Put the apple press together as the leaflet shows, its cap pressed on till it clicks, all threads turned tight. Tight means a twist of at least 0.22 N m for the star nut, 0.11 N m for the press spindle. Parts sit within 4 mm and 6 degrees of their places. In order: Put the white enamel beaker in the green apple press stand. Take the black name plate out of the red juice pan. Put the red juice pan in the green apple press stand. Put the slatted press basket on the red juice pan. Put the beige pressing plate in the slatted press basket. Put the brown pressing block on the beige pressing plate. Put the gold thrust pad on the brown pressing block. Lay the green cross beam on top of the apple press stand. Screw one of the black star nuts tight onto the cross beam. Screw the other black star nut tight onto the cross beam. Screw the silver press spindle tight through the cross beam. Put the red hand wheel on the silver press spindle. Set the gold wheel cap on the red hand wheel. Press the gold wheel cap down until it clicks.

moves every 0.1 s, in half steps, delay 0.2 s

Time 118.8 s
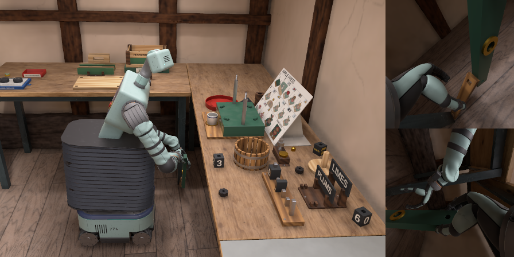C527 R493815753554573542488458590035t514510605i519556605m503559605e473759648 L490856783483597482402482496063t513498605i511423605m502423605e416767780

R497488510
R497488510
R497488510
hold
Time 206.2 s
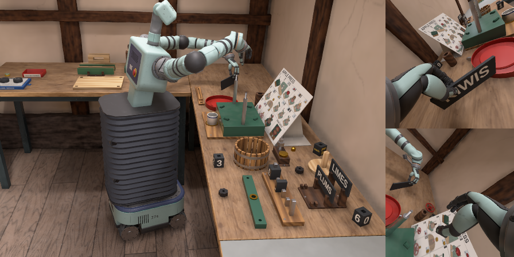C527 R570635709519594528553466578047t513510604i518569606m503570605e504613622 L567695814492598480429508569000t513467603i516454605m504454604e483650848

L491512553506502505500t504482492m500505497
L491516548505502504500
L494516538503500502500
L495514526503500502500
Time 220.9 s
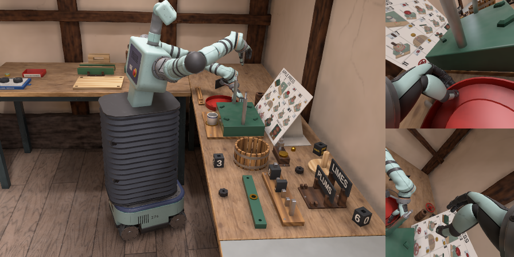C527 R570635709519594528553466578047t513510604i518569606m503570605e504613622 L568719745480595476423500564008t513472604i518450605m503453606e500667813

Lt500496500i500505500m500501499
Li500505500
Lt501490496i500506497m501506497
Lt502480491i499512494m501510496
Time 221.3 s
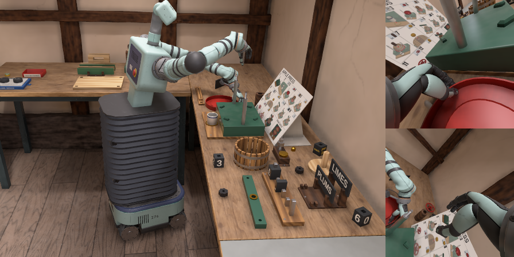C527 R570635708519594528553466578047t513510604i518569606m503570605e504613622 L568719745480595476423500564000t513469605i518455606m503456606e500667813

Lt503473485i499516490m501513493
Lt503474486
Lt503474486i499515492
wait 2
L510496507500490500500
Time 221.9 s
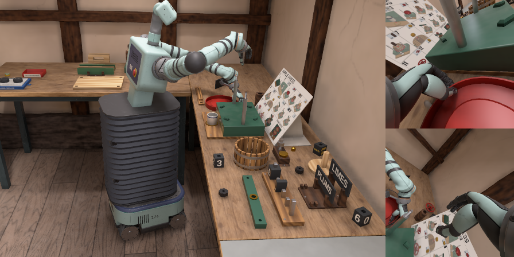C527 R570635709519594528553466578047t513510604i518569606m503570605e504613622 L568719745480595476423500564000t513466604i517458604m504457606e500667813

L524496518500478500500
L534496528500468500500
L541496535500462500500
L541496543500458500500
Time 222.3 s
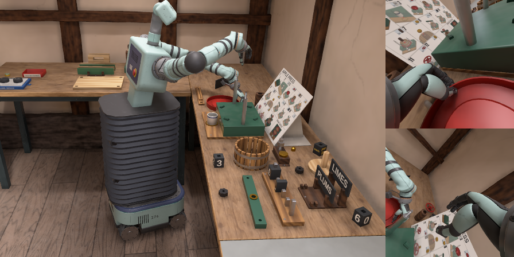C527 R570635708519594528553466578047t513510604i518569606m503570605e504613622 L573719749484595474415500552000t513466604i517458604m504457606e500666813

L538496546500456500500
L534496548501458498500e506480505
L530496550501458498500
L527496555500456500500
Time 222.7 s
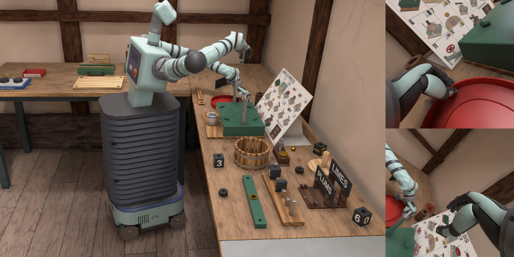C527 R570635709519594528553466578047t513510604i518569606m503570605e504613622 L583719758493595470403500523000t513466604i517458604m504457605e501663814

L521496556500456500500
L517496558500458500500
L513496560500458500500
L507496560500456500500
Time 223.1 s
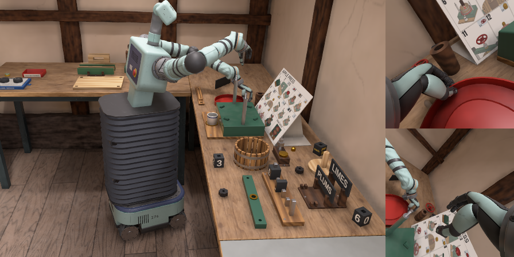C527 R570635708519594528553466578047t513510604i518569606m503570605e504613622 L589719770503595469401500490000t513466604i517458604m504457605e501660817

L502498561500456500500
L496498559500456500500
L493496562500456500500e495494514
L487496560500458500500e496492515
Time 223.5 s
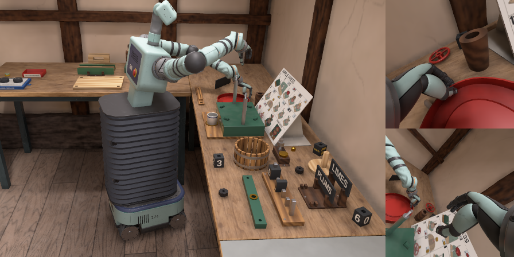C527 R570635708519594528553466578047t513510604i518569606m503570605e504613622 L591719782512595471408500462000t513466604i517458604m504457605e500659820

L483498560500458500500
L478498556500456500500
L473496557500456500500
L469496555500458500500
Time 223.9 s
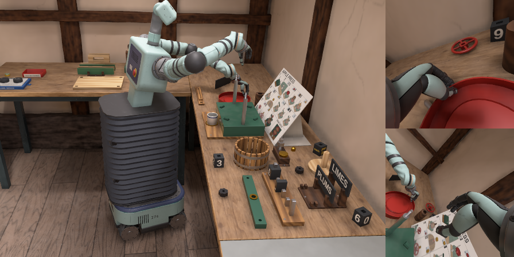C527 R570635709519594528553466578047t513510604i518569606m503570605e504613622 L588719796521595477425500434000t513466604i517458604m504457605e498658825

L467498551500460500500
L469498539499466502500t504474486i499514493m501513493
L474496528499474502500e499496504
L486496515500486500500
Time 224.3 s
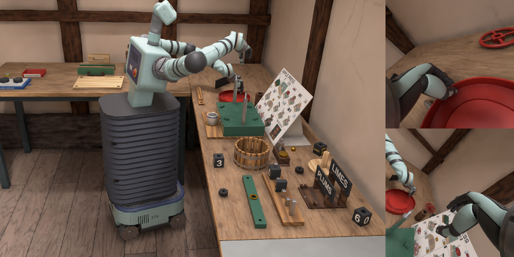C527 R570635709519594528552466578047t513510604i518569606m503570605e504613622 L582719807527595484449501414000t513466604i517458604m504457605e496658830

L494498505m502512494
L496498502
hold
Lm500513492
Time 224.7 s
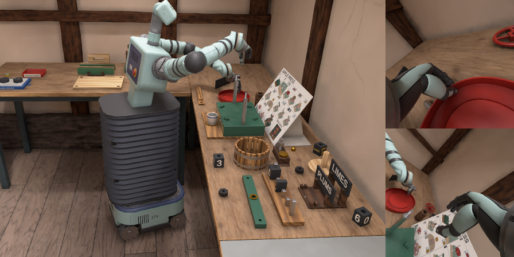C527 R570635709519594528553466578047t513510604i518569606m503570605e504613622 L580719810528595487457500410000t513466604i518458604m504457606e495658831

hold
hold
L498498499500498500500
hold
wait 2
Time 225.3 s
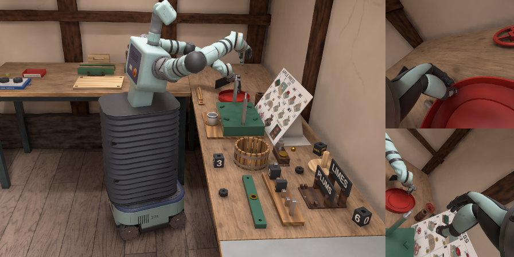C527 R570635709519594528552466578047t513510604i518569606m503570605e504613622 L580719810528595487458500409000t513466604i518458604m504457606e495658831

Lt502486495i499507497m500507497
L497496500t499500500i500501500m500501500
L497494500t500501500i500499500m500499500
Lt500501500i500498500m500498500
Lt500501499m500498499
Lt500502500i500497500m500497500
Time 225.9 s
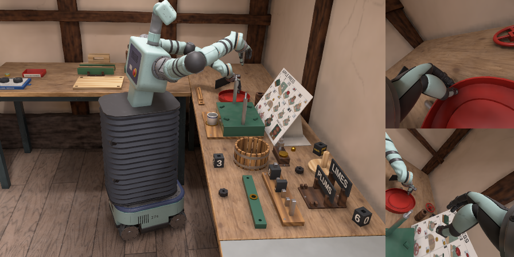C527 R570635709519594528553466578047t513510604i518569606m503570605e504613622 L580719810528595487458500409000t513468604i517456605m504456606e495658831

Lt500509499i500491500m500490499
Lt500511500i500488500m500488499
Lt500508501m499490500
Lt500504501i500494501
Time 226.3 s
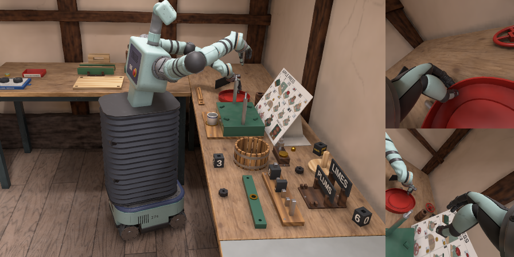C527 R570635709519594528553466578047t513510604i518569606m503570605e504613622 L580719810528595487458500409011t513473604i517450605m504449605e495657831

L497494500
L497478500t500502500i500497501m500497500
L497458500
L497434500i500498500
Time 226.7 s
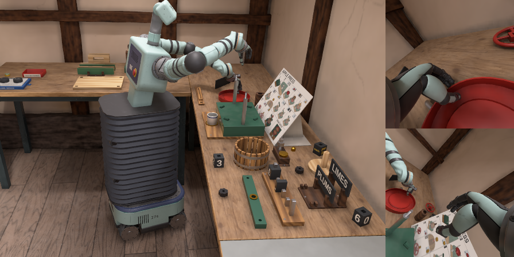C527 R570635709519594528553466578047t513510604i518569606m503570605e504613622 L580717810528595487458500409026t513480605i517442606m504441606e495657831

L497410500
L496398502t500501500e502444511
L497392500e502440507
L497392500e500444503
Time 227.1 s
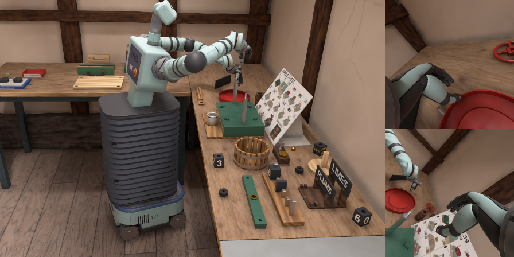C527 R570635709519594528553466578047t513510604i518569606m503570605e504613622 L580700810529595487458500409029t513481605i517440606m504439605e495647834

L497392500e498446499
L497392500e498444496
L497392500e502450491
L497394500e501452488
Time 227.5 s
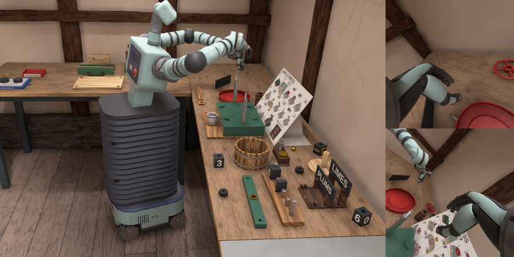C527 R570635709519594528552466578047t513510604i518569606m503570605e504613622 L580676810528595487458500409029t513481605i517440606m504439605e494634835

L499398502
L497416500
L496438502
L496464502
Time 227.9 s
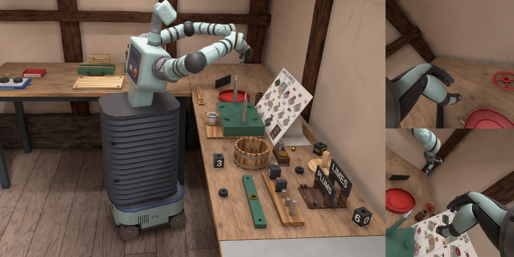C527 R570635709519594528553466578047t513510604i518569606m503570605e504613622 L580655810528595487458500409029t513482605i517440606m504439605e494623833

hold
hold
hold
hold
B500500498
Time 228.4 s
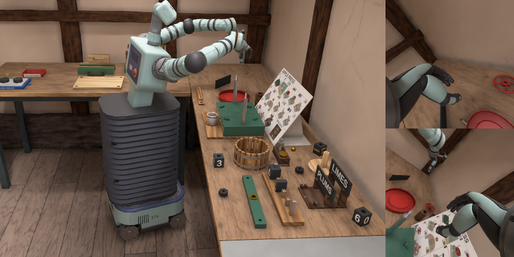C527 R570635709519594528553466578047t513510604i518569606m503570605e504613622 L580651810528595487458500409029t513482605i517440606m504439605e493621832

B500502488
L497496500 B500506473
B500509458
B499512447
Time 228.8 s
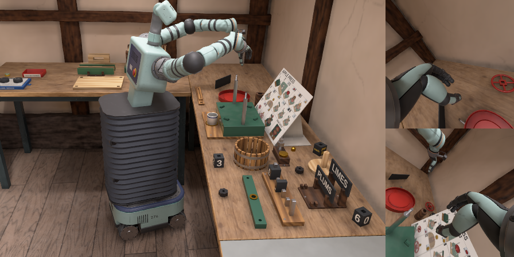C527 R570635705520594528555466577047t513510604i518569606m503570605e503613621 L582651807528595486455500410029t513482605i517440606m504439605e495621832

B499514438
B500514433
B500514432
B500514435
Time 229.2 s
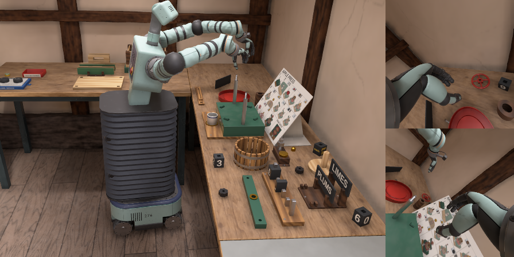C527 R559635685525594523569466564047t513510604i518569606m503570605e476613615 L591651781525595481439500421029t513482605i517440606m504439605e512621822

B500513442
B499510452
B499507465
B500504480
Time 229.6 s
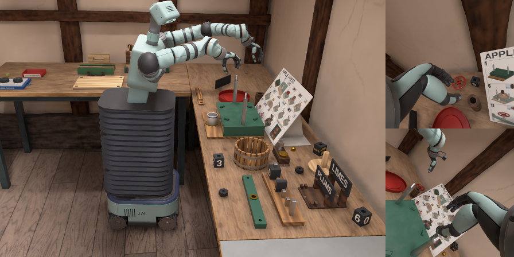C527 R548635669529594519578466552047t513510604i518569606m503570605e457613614 L596651759521595477427500432029t513482605i517440606m504439605e523621814

hold
hold
hold
hold
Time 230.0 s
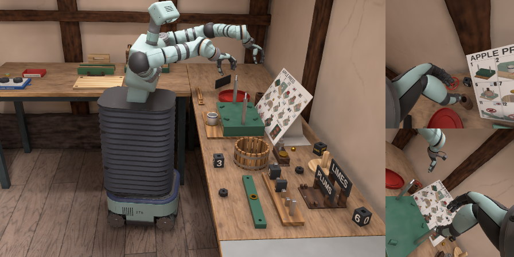C527 R544636665529594517581466548047t513510604i518569606m503570605e448613614 L597651752520595476423500436029t513482605i517440606m504439605e528621809

hold
R497498510t500505500i500495500m500495500 L494496508502508501500
R500500520497498500500 L495496514503516502500
R502502531496494502500t500505500i500495500 L496496522503524502500
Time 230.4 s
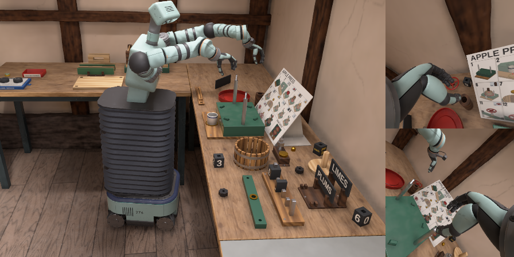C527 R544635665530594517581466548046t513510604i518569606m503569605e448613614 L596651752520595476423500437029t513482605i517440606m504439605e528621809

R504502538496494502500t500504500i500495500m500496500 L495496526505532504500
R505502544494494501500t500504500m500496500 L491496528508536503500
R504502545493494500500t500501500m500500501 L490496530508536503500
R503502542494494501500t500507499i500494499m500498500 L491496528508536503500
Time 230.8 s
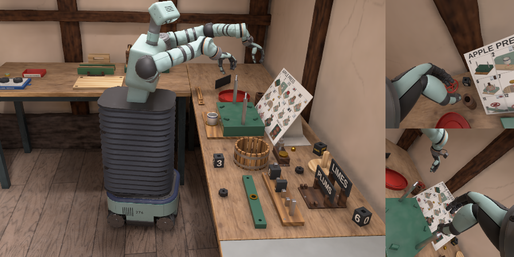C527 R546637672528595515579468552034t513516604i517562606m503563605e454617613 L595651757513596477411501454030t513482605i517440606m504439605e527623816

R503502542494494501500t499500500i500499500m500499500 L491496528508536503500
R505502544494492501500t500506499i500496499m500497499 L491498528508536503500
R504502545494492501500t500499500i500503500m500499500 L491496528509536502500
R504504545494494501500 L491496528509536502500
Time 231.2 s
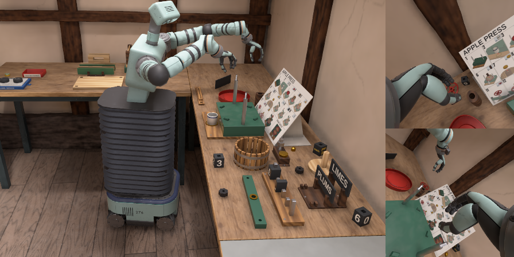C527 R547638682526596512576472558028t513519604i517558605m504561605e470626613 L593650764503598481401500484030t513482605i517440606m504439605e525627826

R503504542496494499500 L490496527507538500500
R503504542496494499500 L490498527508538499500
R502502544494494501500 L490498527508536499500
R505502544494494501500 L491496528508536499500
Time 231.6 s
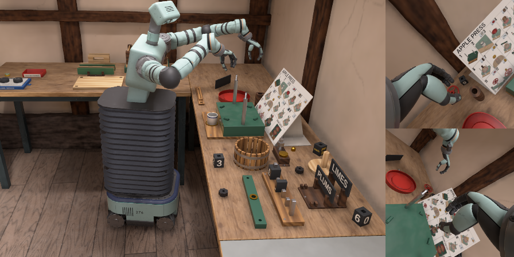C527 R548640692525596509574475563029t513519604i517560605m504561605e481629616 L592651770499599488401500513030t513482605i517440606m504439605e523630833

R505502544494492501500 L491496528508536499500
R503502542494492501500 L490496527507536498500
R504504545496494499500 L490498527508536496500
R507506565493490500500 L490496527508536496500
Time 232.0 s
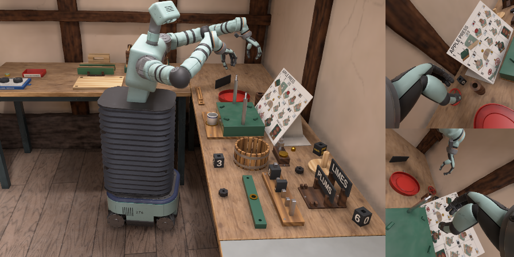C527 R550641701524597506570478568029t513519604i517560605m504561605e491629622 L590650776498600494408500540030t513482605i517440606m504439605e521632837

R510508584490486500500 L488498526508538496500
R513510597487486500500 L490498527506538495500
R513512597488486499500 L491498528506536495500
R507510578491488498500 L490498527506536495500
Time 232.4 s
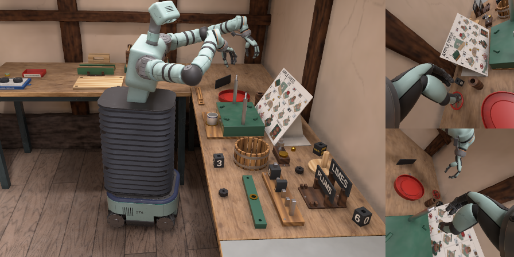C527 R553643718523597501564484575029t513519604i517560605m504561605e506629634 L588650782501600500423500564030t513482605i517440606m504439605e519635841

R505506554494492498500 L488498526505536494500
R503506542494492498500 L487498525505536494500
R503508540496492499500 L488502523505536494500
R503510540496494499500 L489506524506536492500
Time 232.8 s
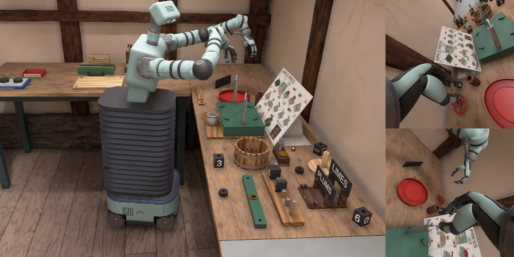C527 R555646732524597496558489581029t513519604i517560605m504561605e515628647 L587651788506600503444501583030t513482605i517440606m504439605e517637844

R503514540496494499500 L490508527506536492500
R505518541497494498500 L490510527503536492500
R505520541495494496500 L488514526503536492500
R503524540494494498500 L488518526503536492500
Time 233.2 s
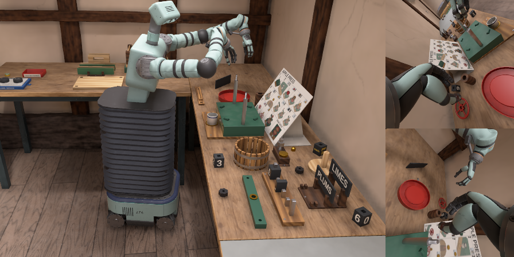C527 R556650741524597494554492584029t513519604i517560605m504561605e519629655 L585653794513599504469500595030t513482605i517440606m504439605e516640846

R503528540496494499500 L488522526502536491500
R503534540496494499500 L488530526500536493500
R503542540496494499500 L491536526500536493500
R503552540497492498500 L491546526502536491500
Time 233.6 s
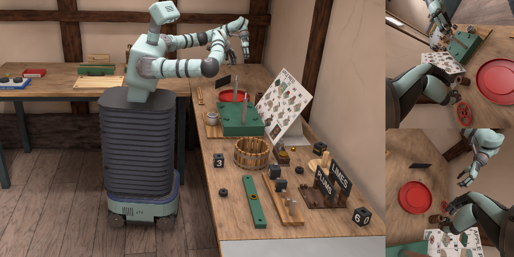C527 R557657751525596491550495587029t513519604i517560605m504561605e523632664 L583659800520598500497501600030t513482605i517440606m504439605e514645848

R504562538495492496500 L488556526499536492500
R503578537494494498500 L488570526499536492500
R501588536497494498500 L491584523500532493500
R501598528498496499500 L492594517499526494500
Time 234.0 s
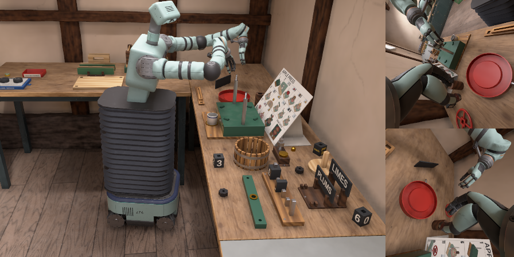C527 R559669759527596488546498589029t513519604i517560605m504561605e524638670 L582670806525597493522501598030t513482605i517440606m504439605e513651849

R500602520498498499500 L493598512498520496500
R500600513498498499500 L494598508500514497500
R500596507498498499500 L494592505501508498500
R498576503 L496574502501504498500
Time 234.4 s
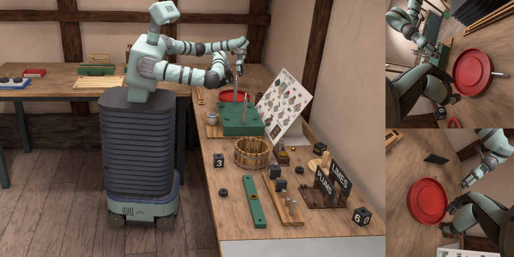C527 R559692765527595487543500590029t513519604i517560605m504561605e525652676 L581692809527595487540501592030t513482605i517440606m504439605e511662848

R497554500 L497552500
R496526499 L497526498
hold
hold
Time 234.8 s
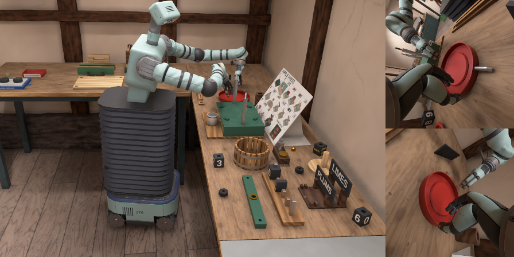C527 R560708766528595486543500590029t513519604i517560605m504561605e522663678 L580708810528595486542501591030t513482605i517440606m504439605e509671846

hold
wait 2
R501496496
R500496493 L498494496
hold
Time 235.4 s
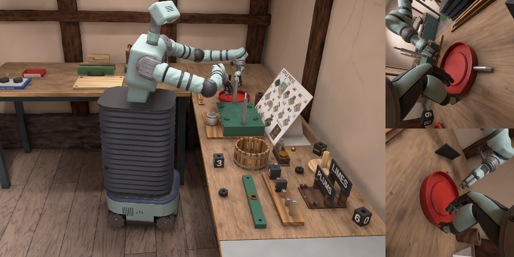C527 R560708766528595487543500590029t513519604i517560605m504561605e522663678 L580708810528595487542500591030t513482605i517440606m504439605e509671846

hold
hold
R497514498501498498500 L496512495
R498530496 L496528492
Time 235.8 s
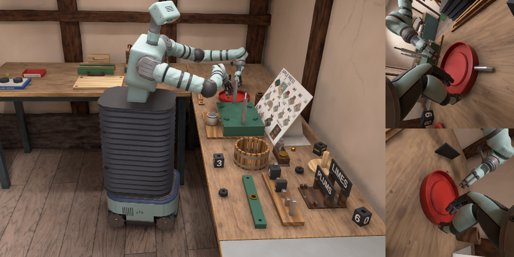C527 R560708765528595487543500590029t513519604i517560605m504561605e522663678 L580707810528595487542500591030t513482605i517440606m504439605e509671845

R498536496 L496536495
R497538498 L498536499501500498500
R497532498 L497530498
R498520499 L497520498
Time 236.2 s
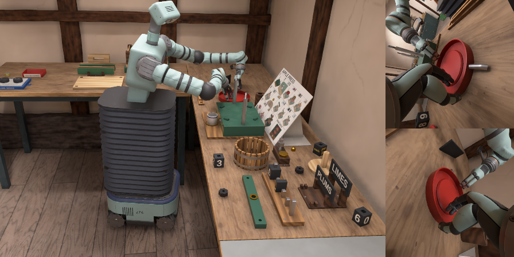C527 R560715765528595487542500591029t513519604i517560605m504561605e521667677 L580714809528595487542500591030t513482605i517440606m504439605e509674844

R497508498 L498508499
R497500498
L497496498
hold
